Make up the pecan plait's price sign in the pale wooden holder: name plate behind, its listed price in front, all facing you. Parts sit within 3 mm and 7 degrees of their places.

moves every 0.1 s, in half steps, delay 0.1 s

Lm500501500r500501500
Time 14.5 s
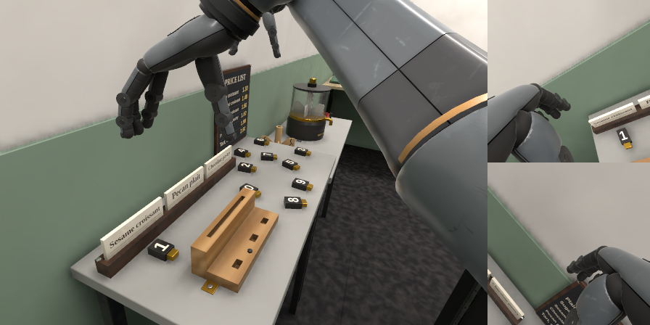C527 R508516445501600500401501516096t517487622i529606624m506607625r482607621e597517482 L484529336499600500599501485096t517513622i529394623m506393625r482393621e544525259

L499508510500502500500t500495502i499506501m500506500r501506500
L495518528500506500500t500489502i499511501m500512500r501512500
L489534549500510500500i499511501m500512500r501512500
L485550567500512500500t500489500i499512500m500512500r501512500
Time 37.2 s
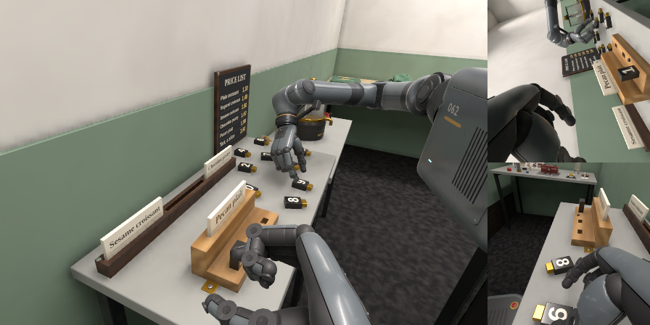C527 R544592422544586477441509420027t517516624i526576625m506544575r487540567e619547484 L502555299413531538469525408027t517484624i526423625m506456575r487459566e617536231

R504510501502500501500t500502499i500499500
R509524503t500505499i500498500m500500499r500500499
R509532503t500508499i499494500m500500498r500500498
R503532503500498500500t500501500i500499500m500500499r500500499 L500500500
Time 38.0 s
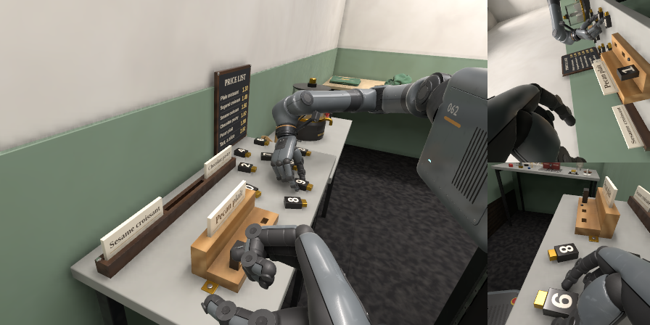C527 R546600422545587477442509419023t517519623i526574625m506544575r487540566e620550484 L502555299413531538469525408027t517484624i526423625m506456575r487459566e618536231

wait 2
Rt500502500i500498500
Rt500505500i500496500
hold
Ri500496500
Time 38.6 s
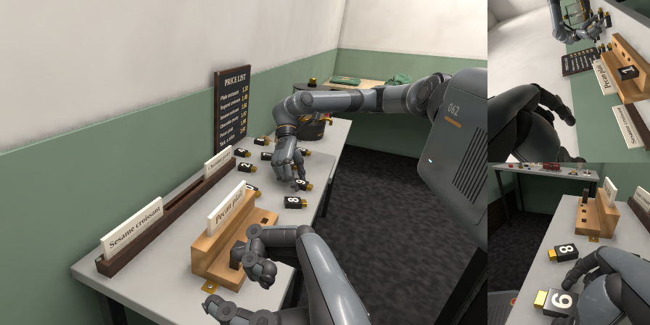C527 R546600422544587477442509419022t517520623i526574625m506544575r487540567e620550484 L502555298413531538469525408027t517484624i526423625m506456575r487459566e618536231

Rt500503500i500496500
Rt500503500i500496500
Rt499503500i499496500
Rt499504500i499496500
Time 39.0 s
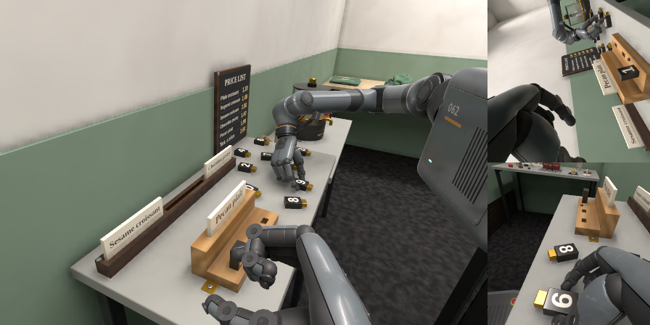C527 R546600422544587477442509419017t518523623i526570625m506544575r487540567e620550484 L502555298413531538469525408027t517484624i526423625m506456575r487459566e618536231

Rt499504500i499495500
Rt499505500i500498500
Rt500504499i500496499
Rt500510497i499491497m500500497r500500498
Rt501516496i499485495r500500497
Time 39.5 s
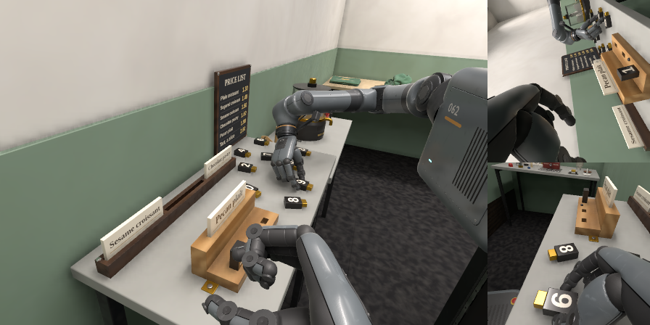C527 R546600422545587478442509419015t518524624i525567625m506544575r487540567e620550484 L502555298413531538469525408027t517484624i526423625m506456575r487459566e618536231

Rm500500497
R499500497m500500497r500500497
R496490492502500505500m500500497r500500497
R488478485505500510500t501516496m500500497
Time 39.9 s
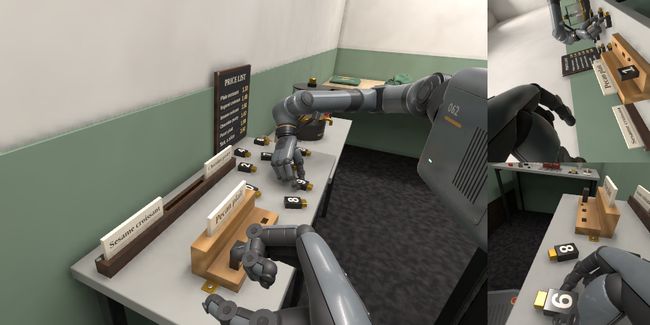C527 R546600422544587478442509419013t517525623i525565624m506544570r487540563e620550484 L502555299413531538469525408027t517484624i526423625m506456575r487459566e617536231

R473462467510498519500t502511498i499491498m500500497r500500497
R457452449516496527500t503506499i500495499m500500497
R445452434517496529500m500500497r500501497
R441456426519496530500t503507499i500493498m500500497
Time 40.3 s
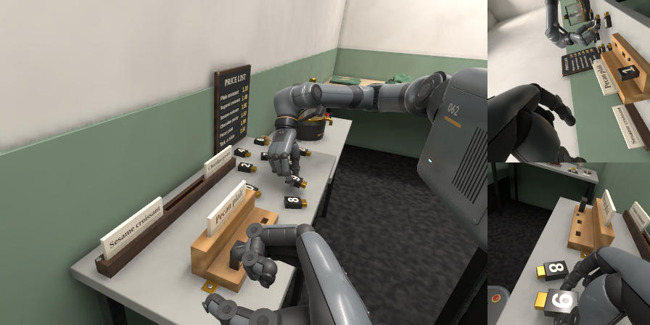C527 R538592414531594487442508419013t516525623i525566625m506544567r487540560e615549484 L502555299413531538469525408027t517484624i526423625m506456575r487459566e618536231

R445462426518496532500t502509498i499491497m500501498r500501498
R451468428518496532500t501510498i499489497m500501498r500501499
R459476430516496533500t502512497i499488496r500501499
R464482432516496533500t502514497i499487496r500501499
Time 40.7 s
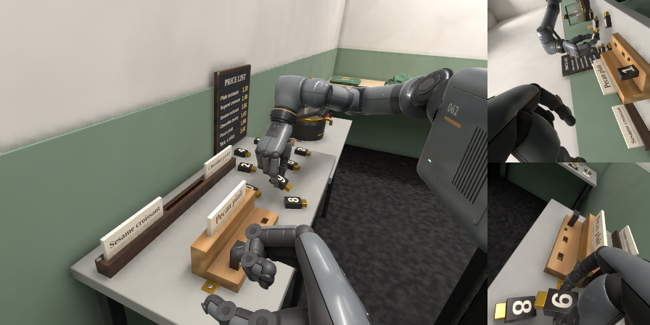C527 R526585399509600502443507418014t516525623i525566625m506545564r487542557e599552480 L502555298413531538469525408027t517484624i526423625m506456575r487459566e618536231

R469488436516498533500t503515496i499485495
R475490438515498535500i499486496
R480494442513498534500t503515496
R484498443513498534500
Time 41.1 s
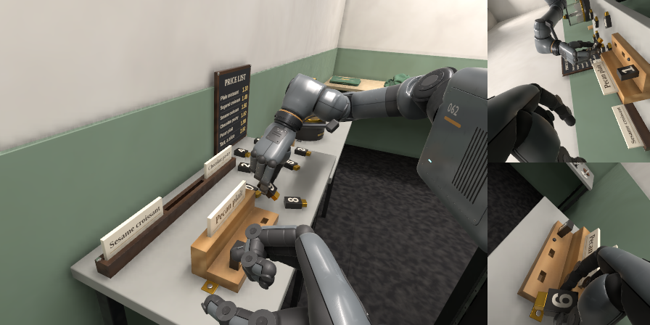C527 R519582386484598513444502417013t516526623i525566625m506545563r486543557e587556474 L502555298413531538469525408027t517484624i526423625m506456575r487459566e618536231

R487500447513498534500
R491502448513498534500t503512497i499487496
R494504451513500536500t503507499i499492498
R497506454513500536500t503505499i500493498
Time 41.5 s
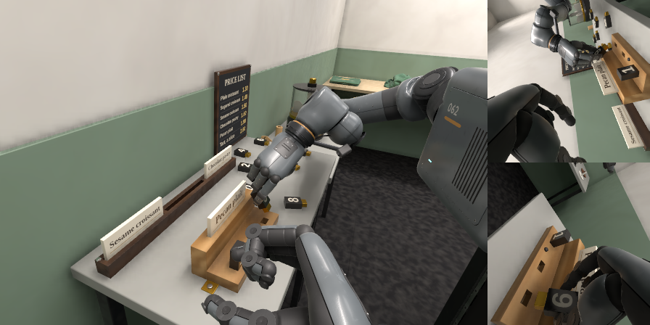C527 R515582375460589523445497416013t516526623i525566625m506545563r486543557e579561466 L502555298413531538469525408027t517484624i526423625m506456575r487459566e618536231

R498508457513498534500
R499510460513498534500m500500501
R501510462513498536500t501507499i499494499
R504512465513498536500
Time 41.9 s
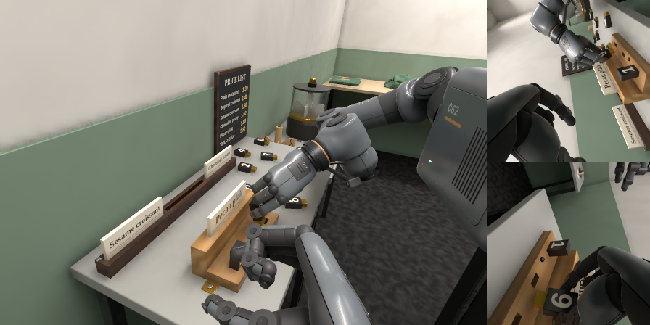C527 R514583365439573530448491415015t518524623i525566625m506545564r486543557e574567458 L502555298413531538469525408027t517484624i526423625m506456575r487459566e618536231

R505512468514498532500
R503512473511498529500
R502508482509498522500
R501504490505500515500
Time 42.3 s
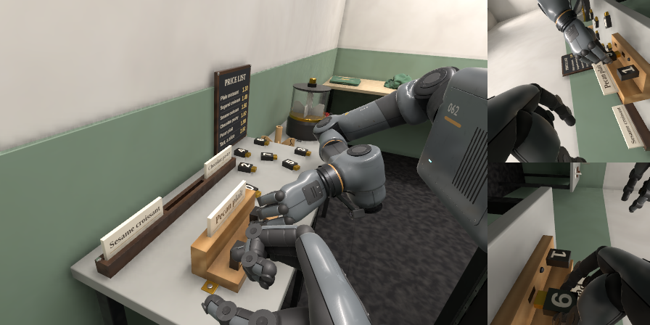C527 R514585359424554535451487414014t518525624i525567625m506545564r486543557e573571452 L502555298413531538469525408027t517484624i526423625m506456575r487459566e618536231

R499500496504500508500
hold
hold
hold
R499502502496498501500
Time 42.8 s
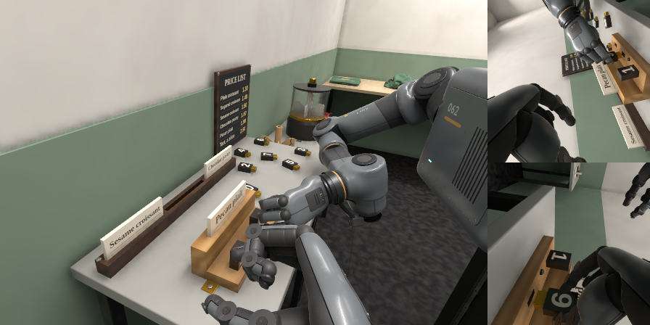C527 R514585358421550536452487413014t518525624i525567625m506545564r486543557e572572450 L502555298413531538469525408027t517484624i526423625m506456575r487459566e618536231

R499506504494496500500
R499508504
R499510502
R500512500
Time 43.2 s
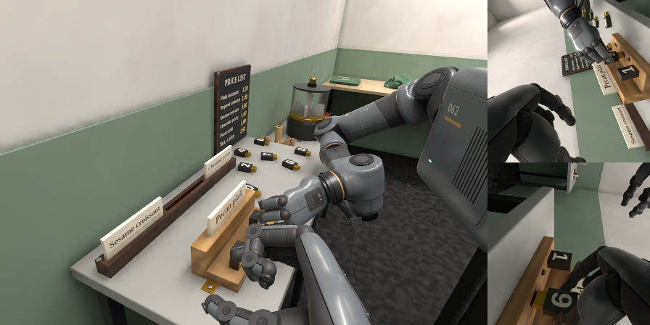C527 R514586359420551533454484413014t518525624i525567625m506545564r486543557e573572452 L502555299413531538469525408027t517484624i526423625m506456575r487459566e618536231

R500512500
R500512500e499498502
R500512500
R500512500
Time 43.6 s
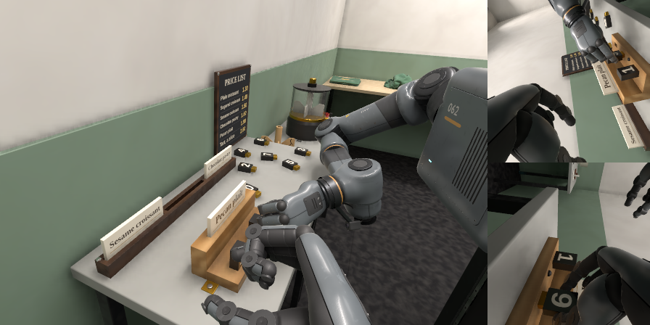C527 R514589359420551533454484413014t518525624i525567625m506545564r486543557e574572452 L502555298413531538469525408027t517484624i526423625m506456575r487459566e618536231

R500510500
R500506500
hold
Rt501507499i499492498r500500501
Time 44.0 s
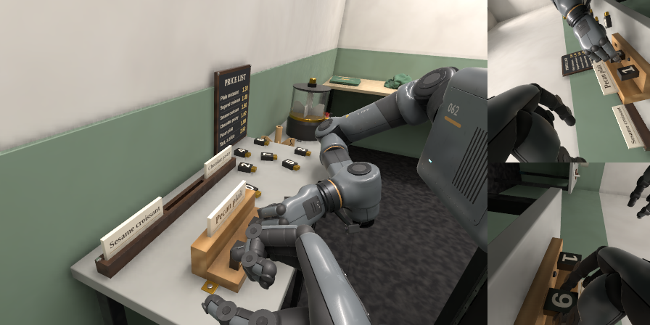C527 R514591359420551533454484413014t517525624i525566625m506545564r486543557e574573452 L502555298413531538469525408027t517484624i526423625m506456575r487459566e618536231

Rt501509498i499491497
Rt501507499i499492498r500501500
R499500502t501502500i500498500r500500499
Rt500499500i500501500
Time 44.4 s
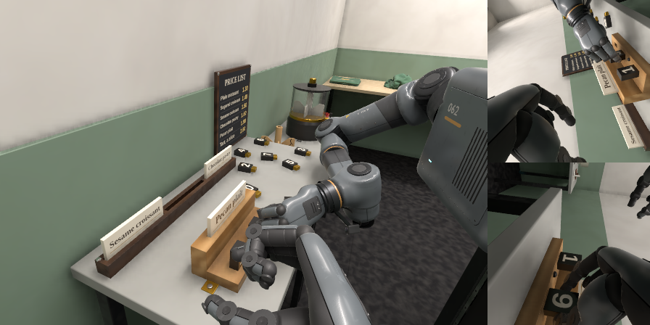C527 R514591359420551533454484413015t517525624i525566625m506545564r486543557e574573452 L502555298413531538469525408027t517484624i526423625m506456575r487459566e618536231

Rt500499500i500502500
R502496501t500498500i500502500
R510486497499500497500t500497500i500502500
R517472495496502494500i500502500
R520464498493504485500t501493500i501507500m500499503r500499504
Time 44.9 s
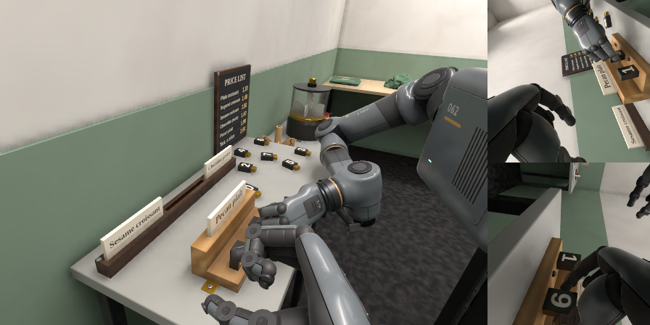C527 R515590359421551533454484413018t517523624i526569625m506545564r486543556e574573452 L502555298413531538469525408027t517484624i526423625m506456575r487459566e618536231

R520460505490506475500t500495500m500500506r500498506
R514460514487508470500m500500506r500497507
R509462522486508468500m500500506r500499506e494488506
R506466530487508466500m500499505r500500504
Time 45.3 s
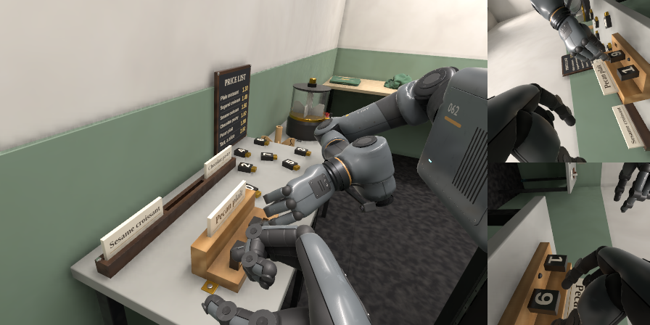C527 R519582360432566532448486416027t517517624i526576625m506545569r487540562e573572451 L502555298413531538469525408027t517484624i526423625m506456575r487459566e618536231

R503468535487508466500
R501472539487508466500r500500502
R498476542487510466500r500500501
R495480545487510466500
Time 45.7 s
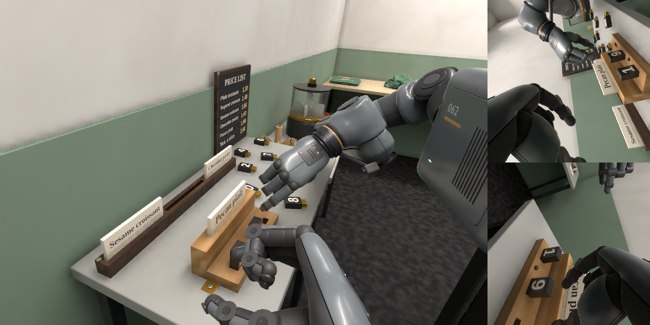C527 R520576367452584527440492420027t517517624i526576625m506544574r487540566e574570454 L502555298413531538469525408027t517484624i526423625m506456575r487459566e618536231

R492484548487508466500
R488490553486508468500
R486496557484508467500
R485500560482508468500
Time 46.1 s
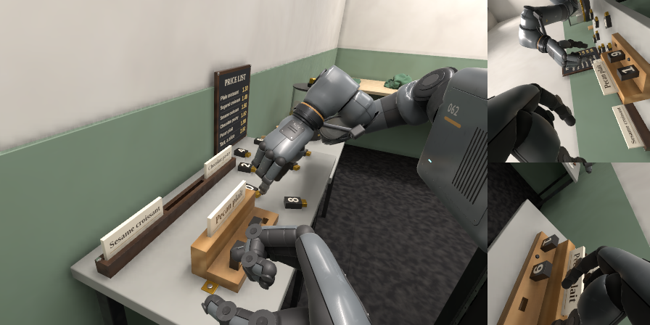C527 R519573377477595520434500425027t517517624i526576625m506544574r487540567e576569458 L502555298413531538469525408027t517484624i526423625m506456575r487459566e618536231

R483508562482508468500
R479518567481508470500
R476528570478506471500
R472542575476506472500
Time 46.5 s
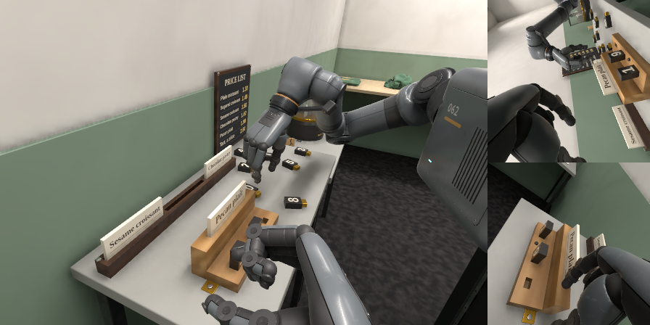C527 R516575390501600507430506429027t517517624i526576625m506544574r487540567e583571462 L502555298413531538469525408027t517484624i526423625m506456575r487459566e618536231

R469554576475508474500
R471566570476508479500
R475568559479506482500
R484556541484504484500
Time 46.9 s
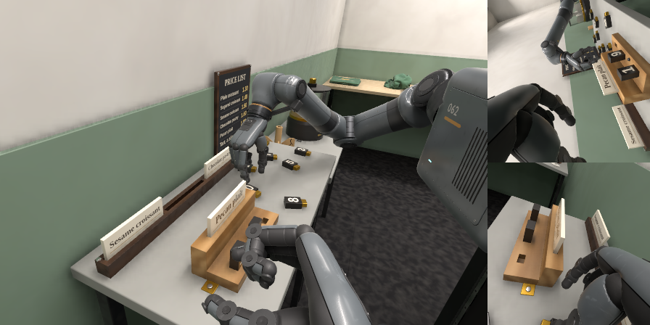C527 R511586405520597488428506431027t517517624i526576625m506544574r487540567e591574464 L502555299413531538469525408027t517484624i526423625m506456575r487459566e618536231

R491538526489504488500
R498520512
hold
hold
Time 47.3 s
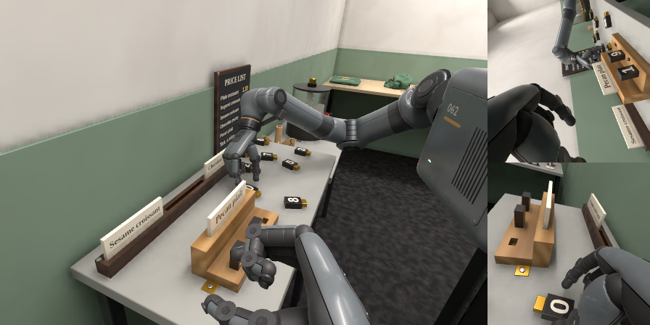C527 R509595411528594479427507432027t517517624i526576625m506544574r487540567e593576463 L502555299413531538469525408027t517484624i526423625m506456575r487459566e618536231

hold
R498512499t500501500i500499500
R499524497t500505499i499495499r500500499
R501526498t500502500i500498500r500500501
